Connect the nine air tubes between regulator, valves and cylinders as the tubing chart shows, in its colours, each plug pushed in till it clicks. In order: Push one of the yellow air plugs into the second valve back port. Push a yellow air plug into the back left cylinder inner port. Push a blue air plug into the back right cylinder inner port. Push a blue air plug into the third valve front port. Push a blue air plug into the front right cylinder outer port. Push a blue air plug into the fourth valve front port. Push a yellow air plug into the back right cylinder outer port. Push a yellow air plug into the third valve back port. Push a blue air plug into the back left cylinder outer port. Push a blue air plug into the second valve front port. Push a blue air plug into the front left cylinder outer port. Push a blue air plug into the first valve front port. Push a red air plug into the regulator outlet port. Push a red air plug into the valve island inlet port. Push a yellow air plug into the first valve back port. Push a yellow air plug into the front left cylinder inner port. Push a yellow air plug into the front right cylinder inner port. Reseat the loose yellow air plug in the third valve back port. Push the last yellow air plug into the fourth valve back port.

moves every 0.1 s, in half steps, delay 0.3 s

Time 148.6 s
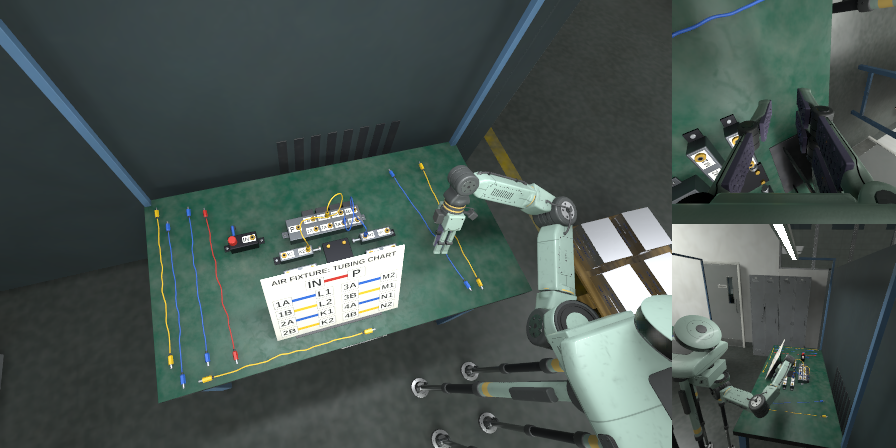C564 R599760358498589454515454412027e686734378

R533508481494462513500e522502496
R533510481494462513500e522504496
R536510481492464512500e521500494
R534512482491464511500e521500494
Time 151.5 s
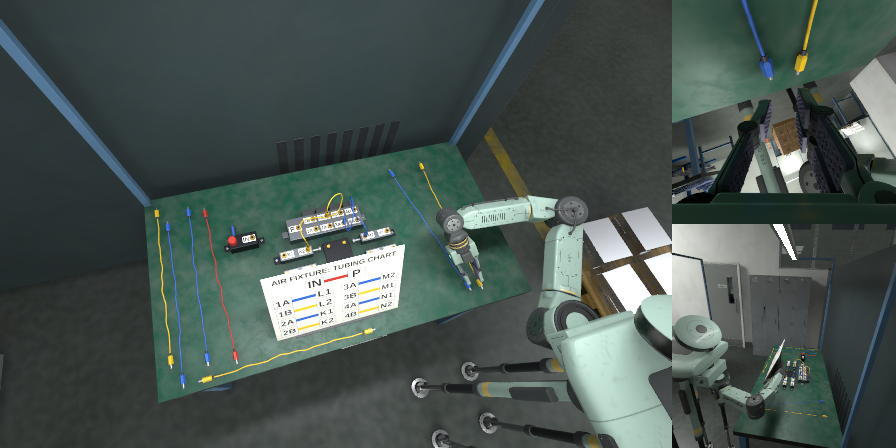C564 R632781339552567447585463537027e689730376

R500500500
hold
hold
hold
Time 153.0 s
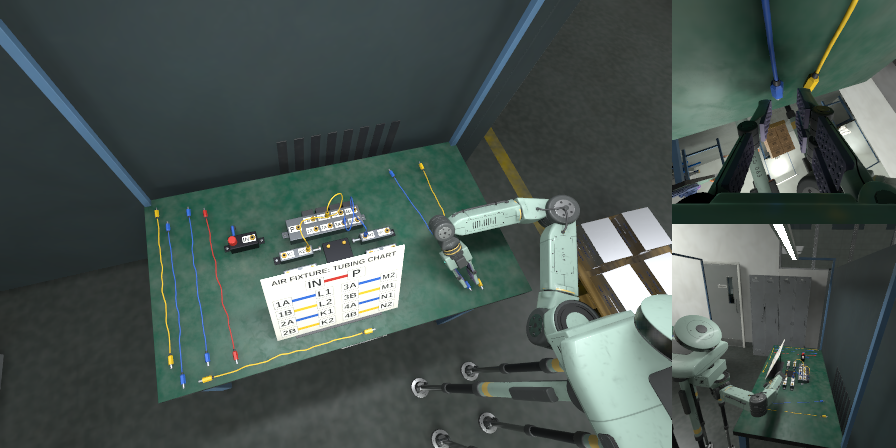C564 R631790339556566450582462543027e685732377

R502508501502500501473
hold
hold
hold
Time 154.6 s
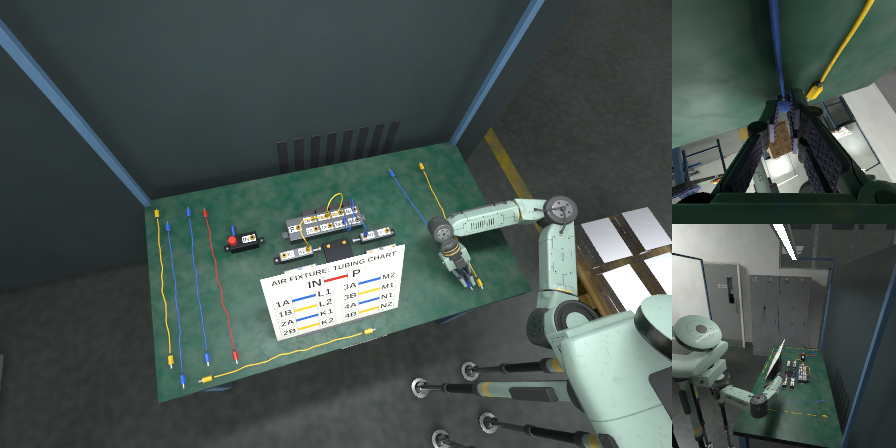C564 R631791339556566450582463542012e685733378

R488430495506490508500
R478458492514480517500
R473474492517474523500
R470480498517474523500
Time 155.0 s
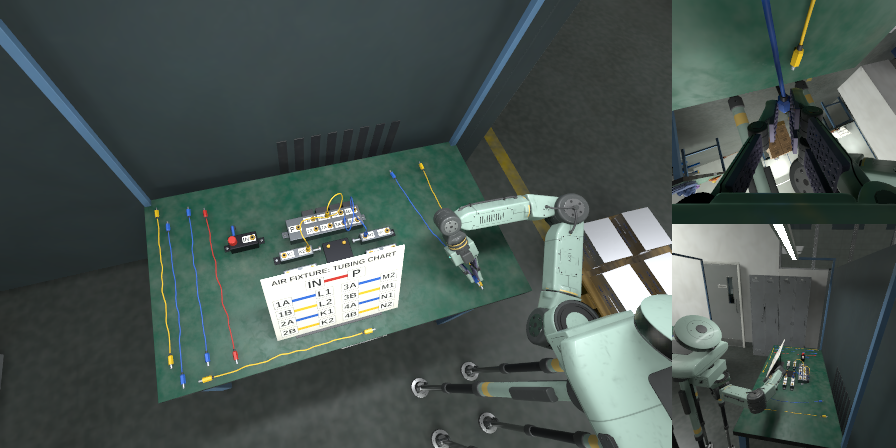C564 R630774338555569453582464544012e686722374

R469480502516476524500e490478494
R469480505516476527500
R469478505516478527500
R468480506516478527500
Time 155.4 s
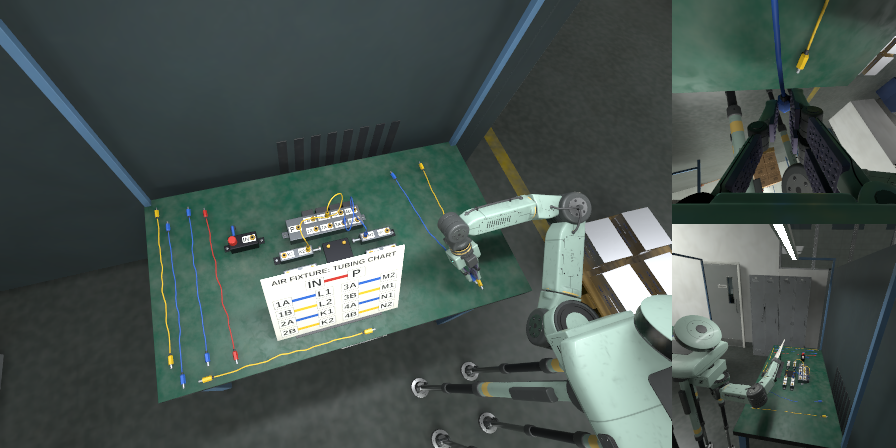C564 R624769338549582472579471555012e682718373

R468480509515478529500
R467480511515476529500e507494498
R464480514513478530500e510496498
R463482515513478530500
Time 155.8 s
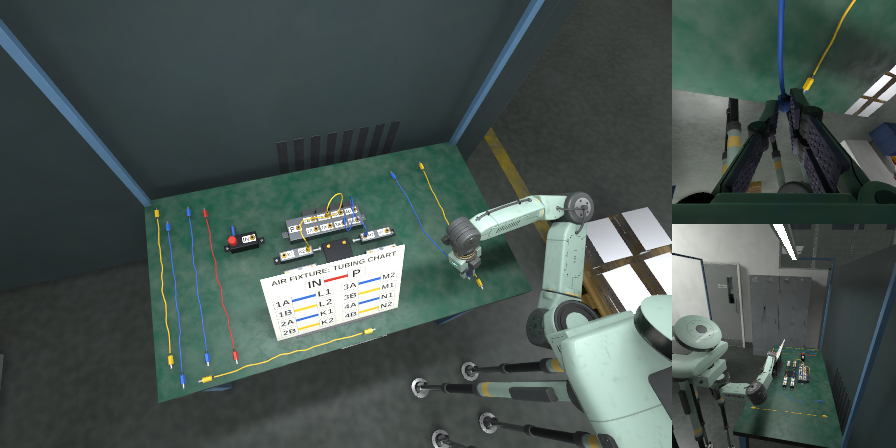C564 R619766339537592488574478563012e682715372

R464482517513480530500
R462482520515480532500
R459482520512480532500
R455484522511480533500e517522504
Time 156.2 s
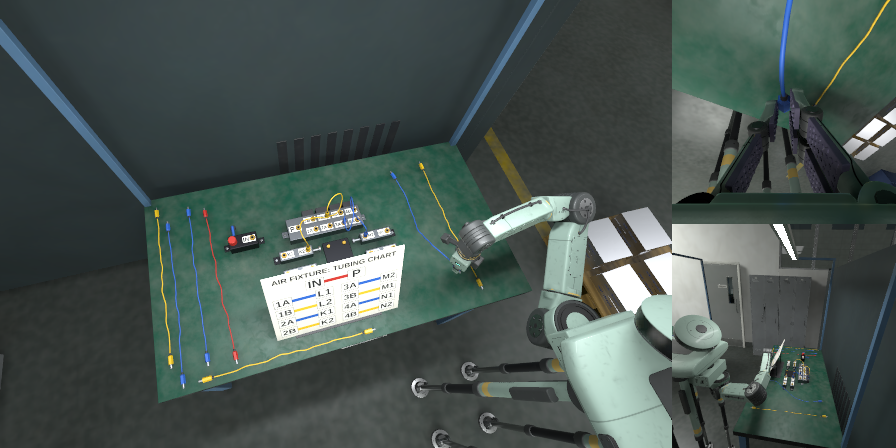C564 R610761342515599503566488574012e684716372

R454484526511480533500e519524506
R452484527512480535500e519528506
R448486529512482535500
R447490531511482533500
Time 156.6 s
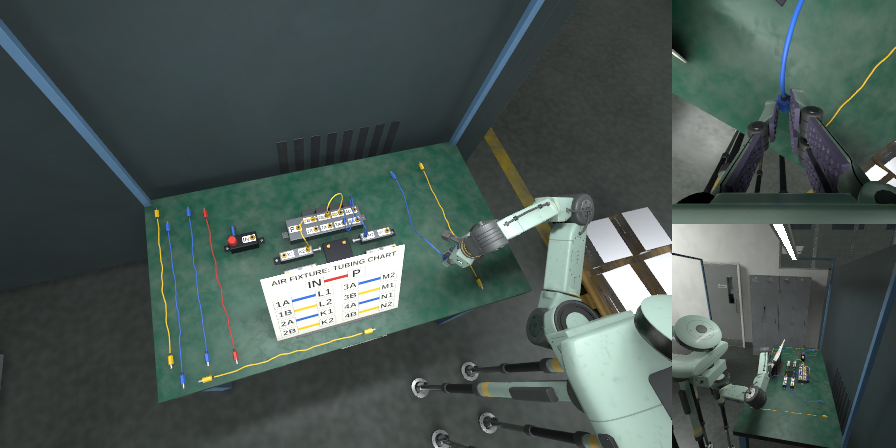C564 R601757347491599512557495582012e687720373

R440490535511482533500
R437496538511482533500
R431506543512482535500
R428520546511482536500e508568509
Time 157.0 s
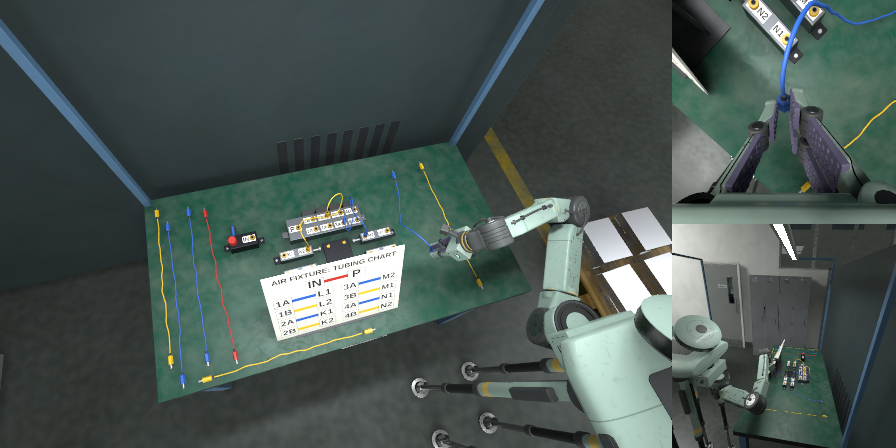C564 R591755353469594516547500588012e689726375

R432546544511482533500
R446568538512484532500
R468574525509486526500
R489560512506490518500
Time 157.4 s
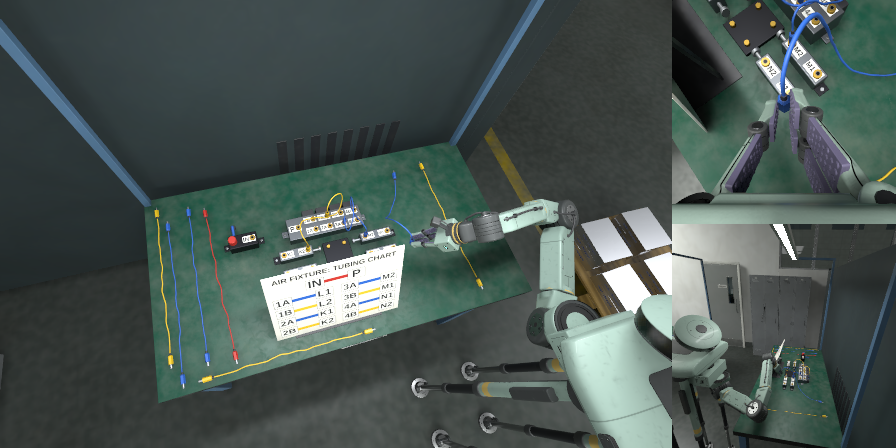C564 R577757362445582518535503594012e690738377

R499536504
R500514500502500504500
R501504498500500500500
hold
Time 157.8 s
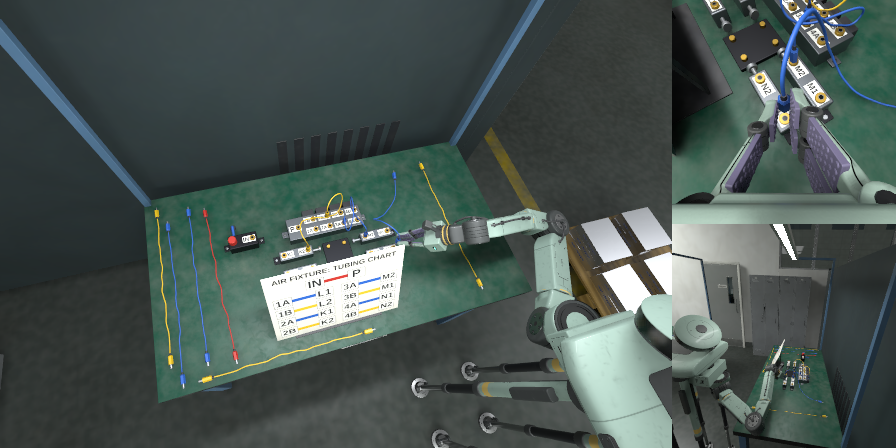C564 R571771367431570517525502597012e696758377

R500500500
hold
R500504500
R500520500
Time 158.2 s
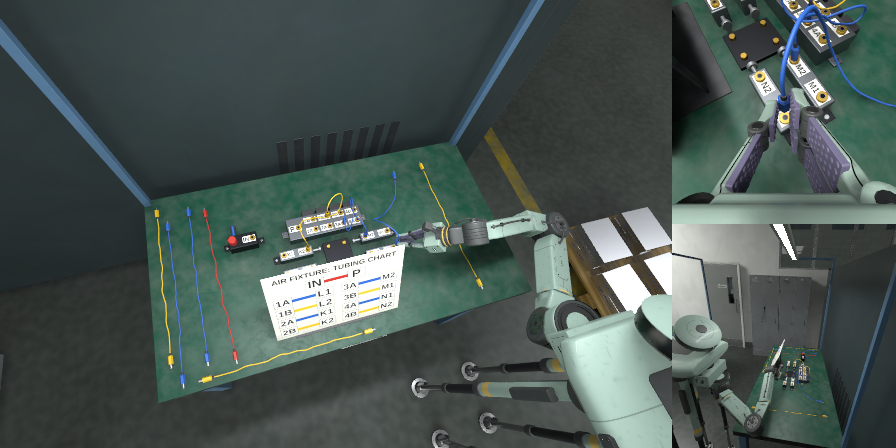C564 R571771366431570517525502597012e696759376

R500538500502500501500
R500540500
R503530500
R502520501
R500516500
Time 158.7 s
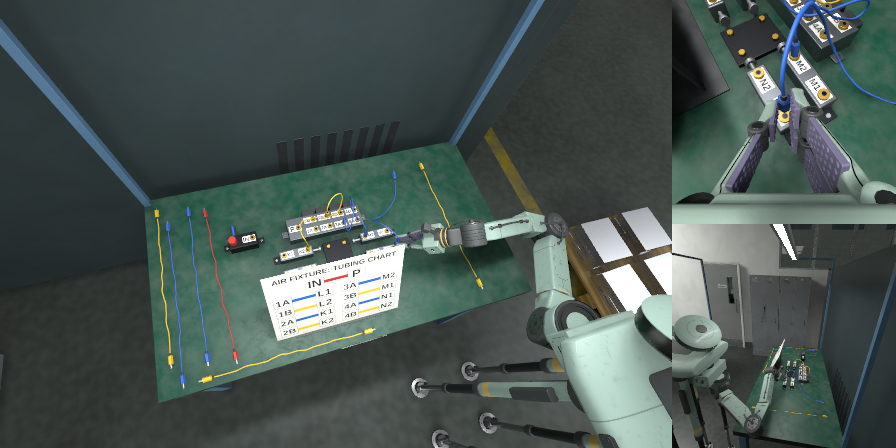C564 R571775366431570517525502597012e697761376

R500516500
R500516500
R500514500
R500508500498500499500
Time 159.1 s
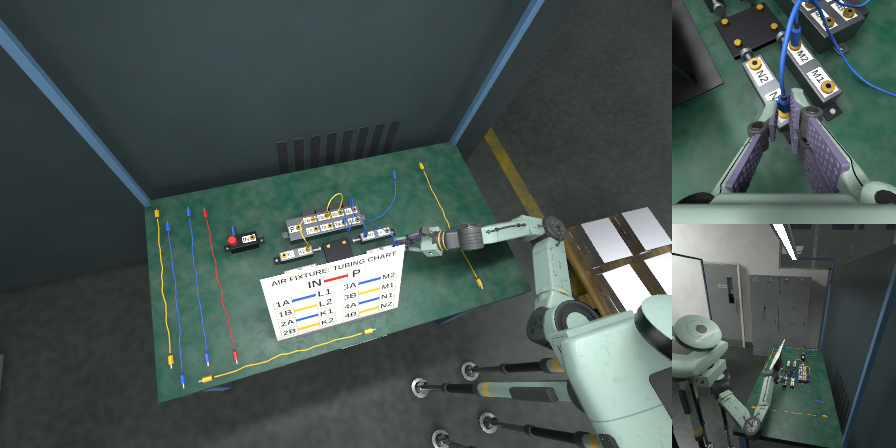C564 R571780366430570517525502597012e698765375

hold
hold
R500512500
R500518500
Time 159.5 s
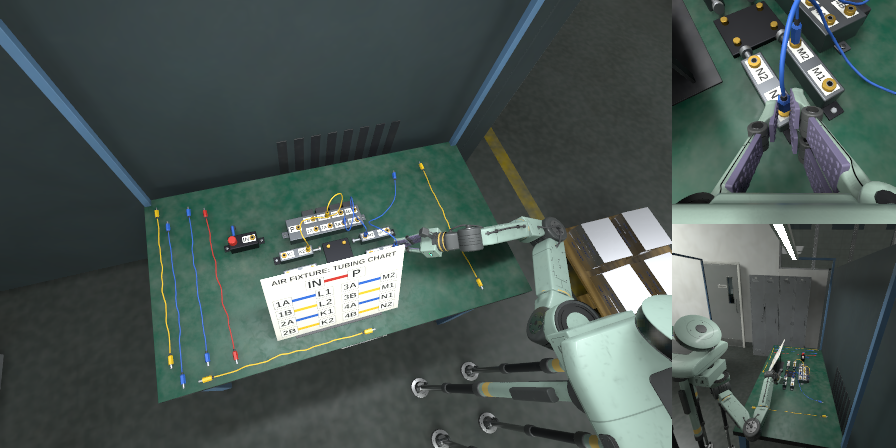C564 R571781366430569517525502597012e698766375

R500524500
R500528500
R498524499
hold
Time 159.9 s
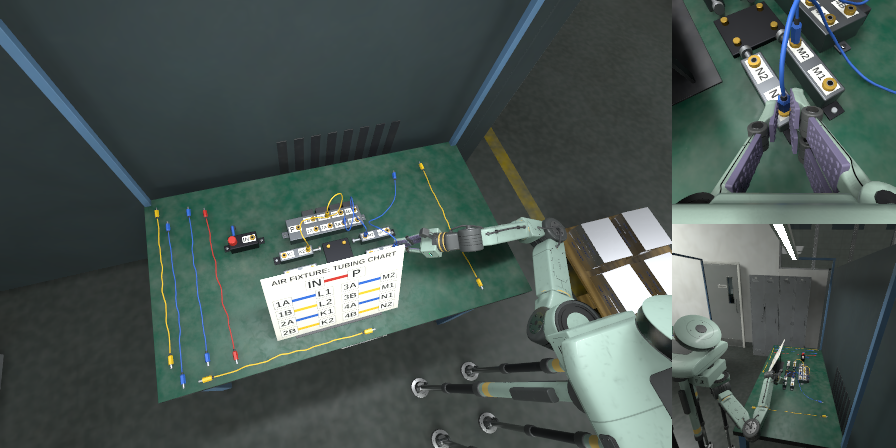C564 R571782366429568517525502597012e699768374

hold
R500514500
R500506500
R500502500
R498498499
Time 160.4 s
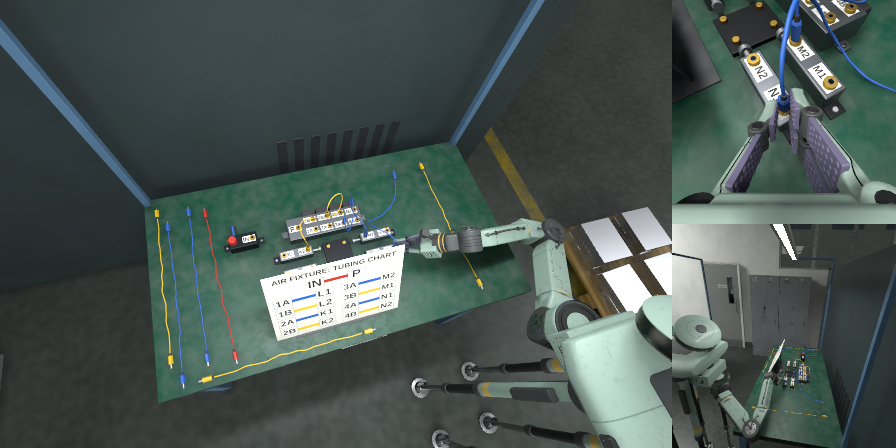C564 R571783366429568517525502597012e699768374

R500496500
hold
hold
R500498500500500500512
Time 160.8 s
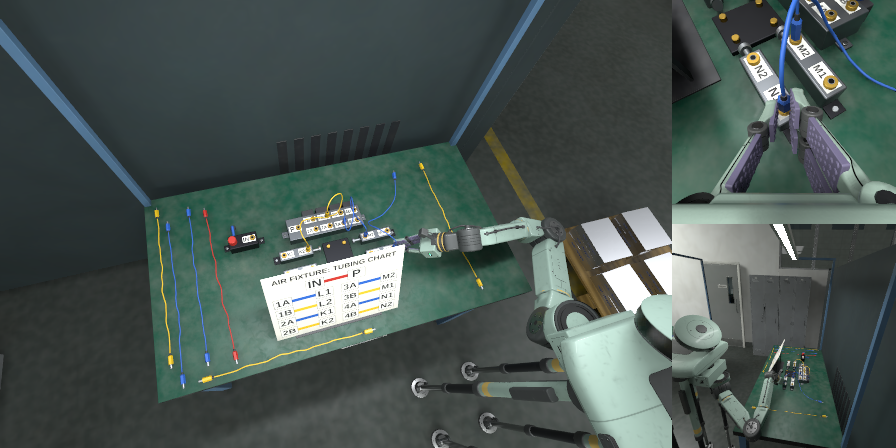C564 R571783366430570517525502597012e698767375

hold
hold
R500500500
hold
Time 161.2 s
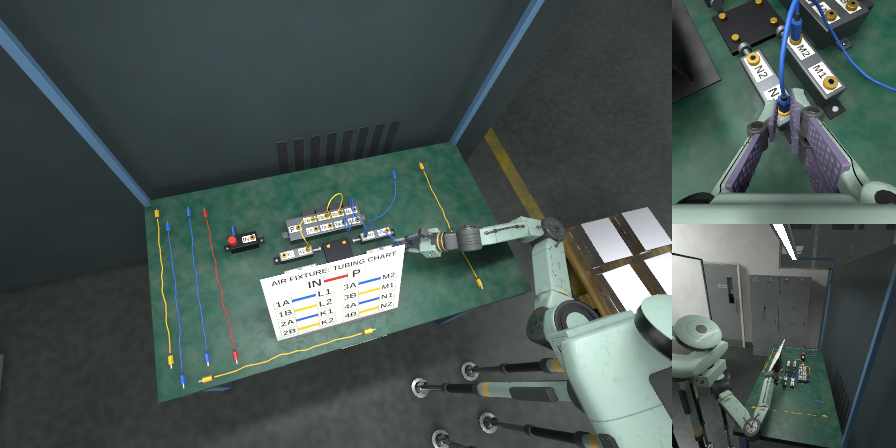C564 R571782366431570517525502597019e698766375

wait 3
R510490498
R521476494500500500503
R533456492e528470495
R538440490498502499500
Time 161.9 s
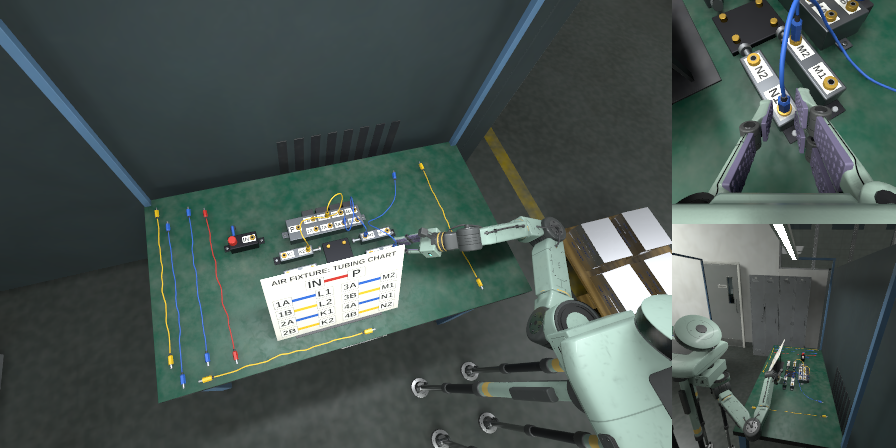C564 R571782366431570517525502597024e698766375

R527438497491514495500
R510444501484524491500
R499448507479532490500
R497450513478534492500
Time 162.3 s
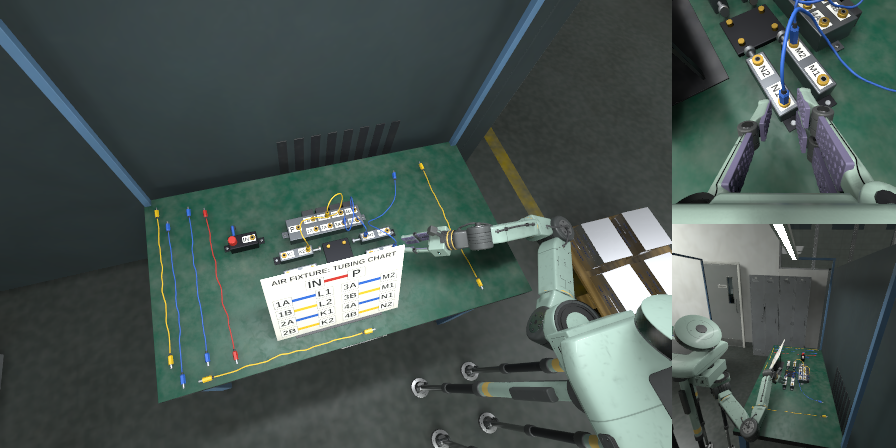C564 R578772365431570517527503596027e703758374

R498452517477532493500
R497454521478532494500
R498456527478534494500e475446502
R499460528478534494500e476452500
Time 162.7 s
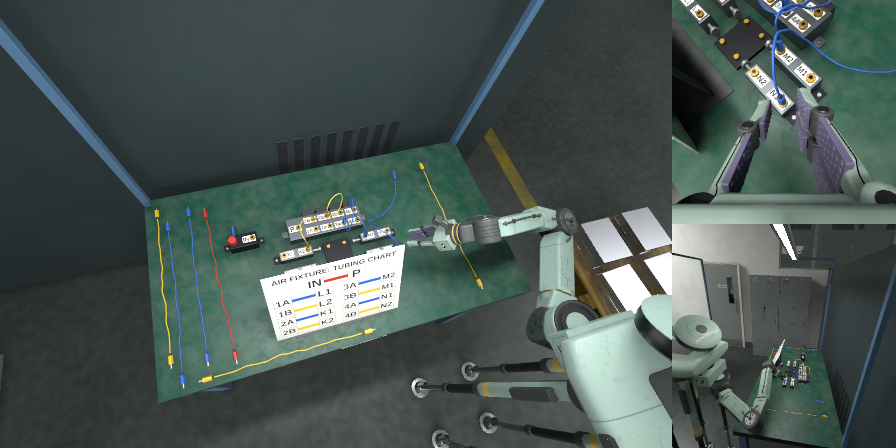C564 R578761367440577521548514586027e695747377

R498462533480534496500e479460500
R498466536480532499500
R498468538480534499500
R498470538480534499500
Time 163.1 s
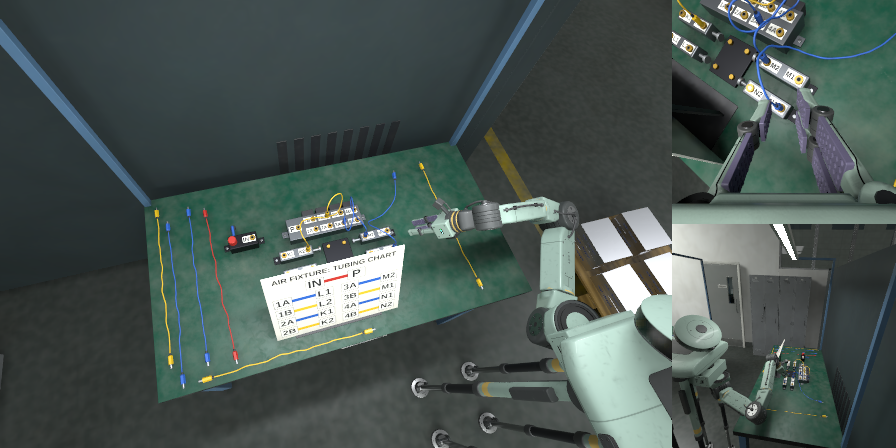C564 R578752372449583521568524569027e690737377

R499474541482536500500
R499476544482536500500
R499480544483536501500e487478497
R497482546483536501500e485474495
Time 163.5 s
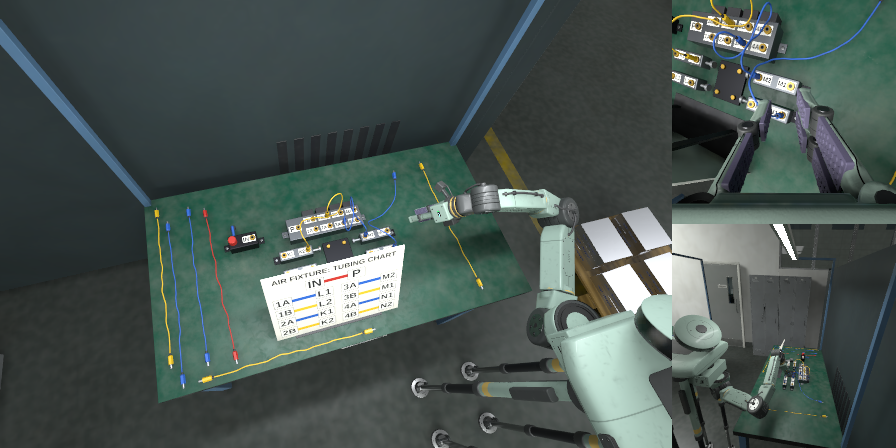C564 R578746380455587520583532546027e686732377

R497484546483536501500
R497486546485536502500
R497490546485538502500
R499494547485538502500
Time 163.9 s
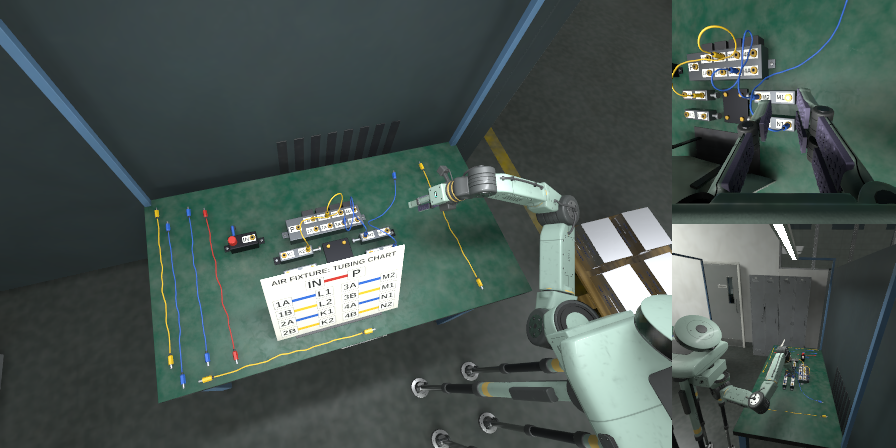C564 R577742390460589520591537519027e682727377

R497496546487538502500
R497496546487536502500
R497496546487536502500e481486497
R496500547486538504500e481486497
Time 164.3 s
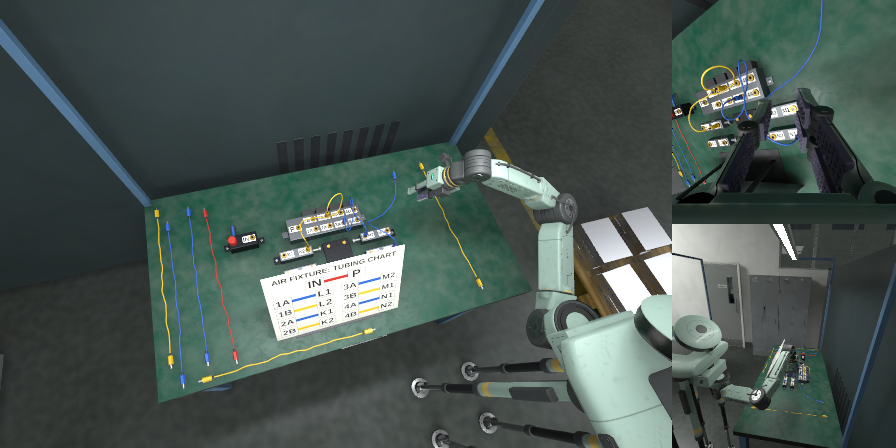C564 R577740399464591520591539489027e678725377

R499504544486538504500
R497506543486538504500
R497506543486538504500
R499508541487536502500
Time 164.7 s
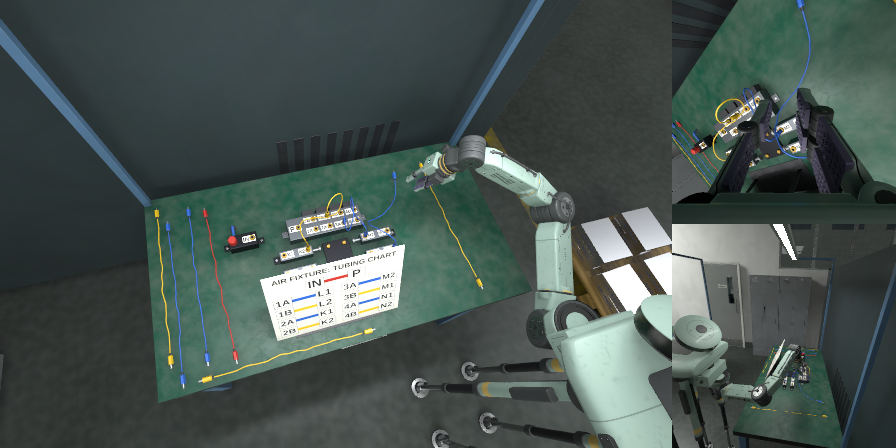C564 R577739408467592520585538465027e675723376

R499510541487536502500
R499512541488538505500
R498514538486538507500e480500501
R498514538486538507500e482500500
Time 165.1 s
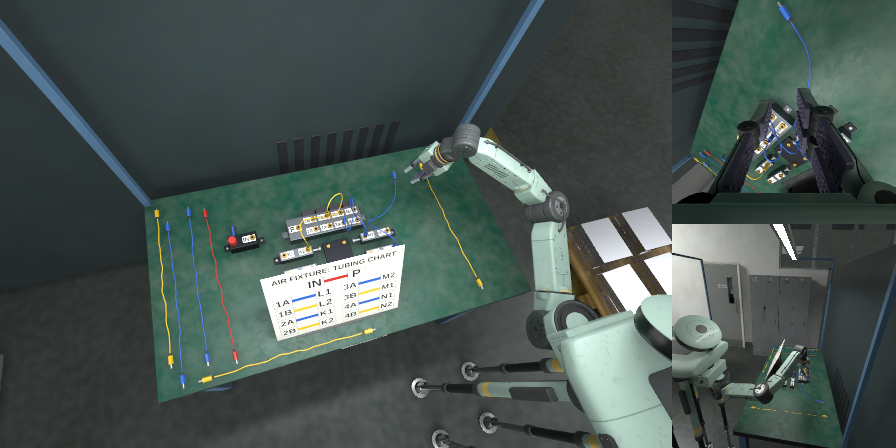C564 R576741418470594518570534437027e669723376

R498514536486538507500e482502500
R498518533486536507500e483506501
R499520531488536508500
R499520531488538508500
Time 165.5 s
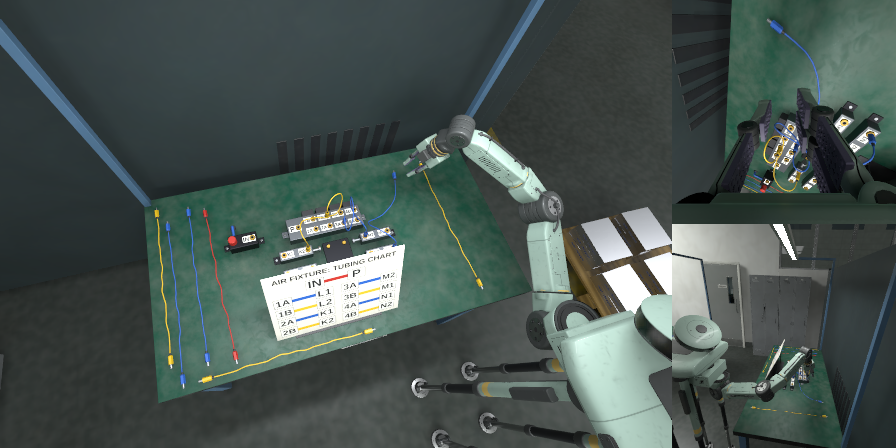C564 R576744426471594516548529417027e665724376

R499520531488538508500
R499522531488536511500
R500522527489536512500
R502522525489536512500
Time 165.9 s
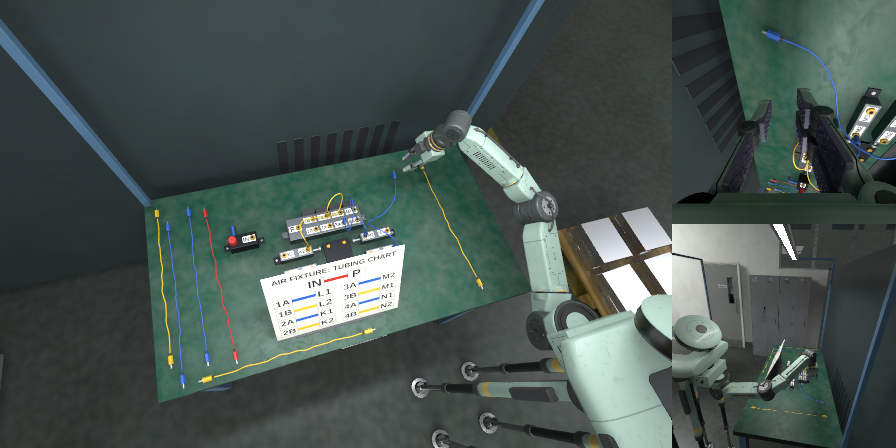C564 R576748432470594515522522405027e662726377

R502524523489536512500
R502526523489538512500e512512505
R501524520489536512500
R501524520491536513500
